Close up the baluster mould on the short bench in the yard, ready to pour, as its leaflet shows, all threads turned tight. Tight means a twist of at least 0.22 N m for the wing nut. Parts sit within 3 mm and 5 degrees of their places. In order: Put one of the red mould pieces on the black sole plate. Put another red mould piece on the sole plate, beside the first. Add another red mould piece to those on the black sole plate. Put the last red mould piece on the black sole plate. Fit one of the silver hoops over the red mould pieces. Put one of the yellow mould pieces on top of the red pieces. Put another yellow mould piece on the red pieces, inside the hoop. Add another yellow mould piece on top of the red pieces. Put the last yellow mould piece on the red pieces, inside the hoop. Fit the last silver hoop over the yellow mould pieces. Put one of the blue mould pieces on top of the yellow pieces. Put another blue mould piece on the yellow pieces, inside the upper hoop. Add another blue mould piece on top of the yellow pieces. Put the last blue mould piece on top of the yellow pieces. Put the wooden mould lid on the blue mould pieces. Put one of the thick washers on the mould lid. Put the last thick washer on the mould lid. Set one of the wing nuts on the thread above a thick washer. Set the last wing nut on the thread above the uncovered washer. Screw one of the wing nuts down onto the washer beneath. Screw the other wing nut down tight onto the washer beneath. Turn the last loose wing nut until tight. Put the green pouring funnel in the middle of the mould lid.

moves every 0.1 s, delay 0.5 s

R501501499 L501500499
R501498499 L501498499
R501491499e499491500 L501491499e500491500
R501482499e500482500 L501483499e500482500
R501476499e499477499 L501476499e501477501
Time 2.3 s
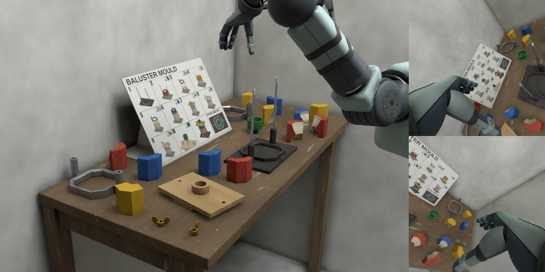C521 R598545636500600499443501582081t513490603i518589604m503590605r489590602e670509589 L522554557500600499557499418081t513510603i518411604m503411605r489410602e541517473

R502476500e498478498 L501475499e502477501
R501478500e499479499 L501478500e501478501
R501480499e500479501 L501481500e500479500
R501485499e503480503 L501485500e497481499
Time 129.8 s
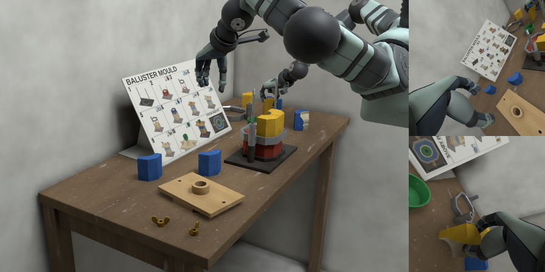C521 R564624676500595532423480561030t513517605i520560605m505561605r492534550e635535646 L504569518500600500562500422053t513493605i520428606m505428605r492466555e543527437

R484472447501483500500t501520495i499491498m499489497
R484473446500483500500t501523494i499490498m500488496e493483490
R485474447500482500500t502526492i499489497m500487495r500501499e492484489
R485474447500482500500e490482486
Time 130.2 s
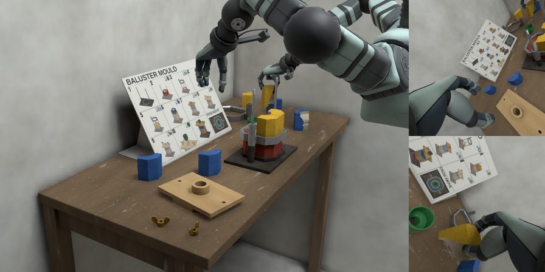C521 R560610664496595531416480550031t513516605i520560605m506561605r492534548e639526644 L504569518500600500562500422053t513493605i520428606m505428605r492466555e543527437

R484473447500483500500e488481484
R484474446500484500500t501525493
R483476446500484500500
R484480446500485500500t501523493i498490498m499488496
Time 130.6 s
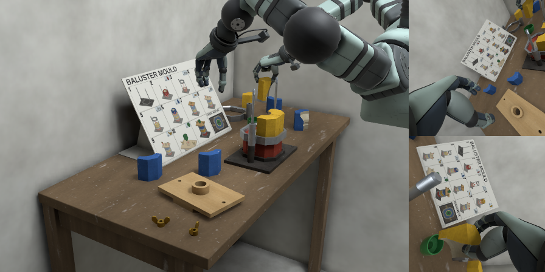C521 R552596639488595530405480525031t513517604i520560605m505560605r492536547e636517639 L504569517500600500562500422053t513493605i520428606m505428605r492466555e543527437

R485490448500487500500t501522494i499491498m499489496
R486502454499489500500t501521494
R491517471499493500500i499491498m500490497
R497526489500496501500t501520495
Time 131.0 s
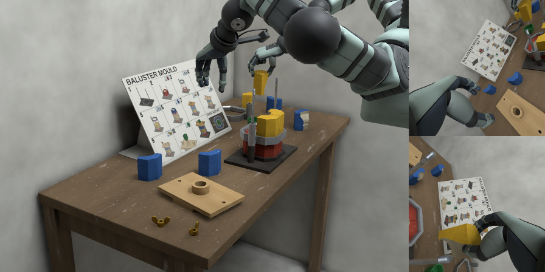C521 R545584616481594526402480500031t513517604i520560605m506560605r492536546e631509633 L504569518500600500562500422053t513493605i520428606m505428605r492466555e543527437

R501524498
R502516500e492511506
R502508500
R501504500
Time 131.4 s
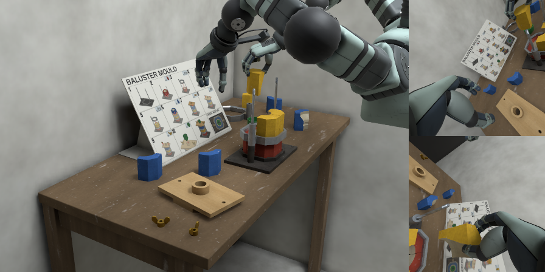C521 R538579596477595523404480482031t513517604i520560605m505560605r492536546e622504624 L504569517500600500562500422053t513493605i520428606m505428605r492466555e543527437

R501503500
hold
Rt501522494m499489496
hold
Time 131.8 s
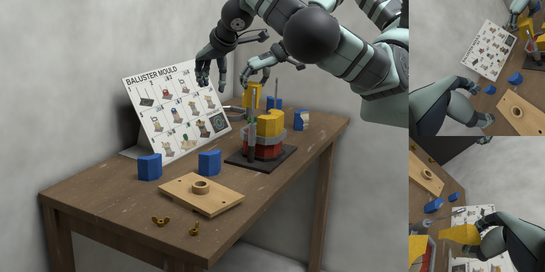C521 R536589591475594521405480477031t513517604i520560605m506560605r492536546e616508624 L504569518500600500562500422053t513493605i520428606m505428605r492466555e543527437

hold
R501507500500500499500
R500514500501500499500
R500520500t502523494i499490498
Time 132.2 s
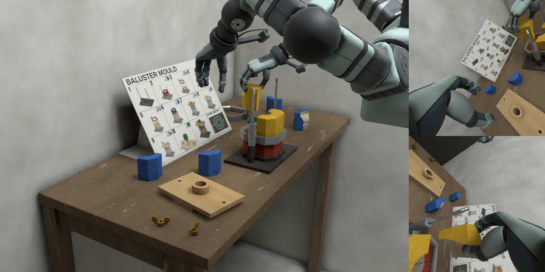C521 R536590591475594521405480477031t513517604i520560605m506560605r492536546e615509625 L504569517500600500562500422053t513493605i520428606m505428605r492466555e543527437

R501523500
R502526500500500499500
R502525500
R502520500500500499500
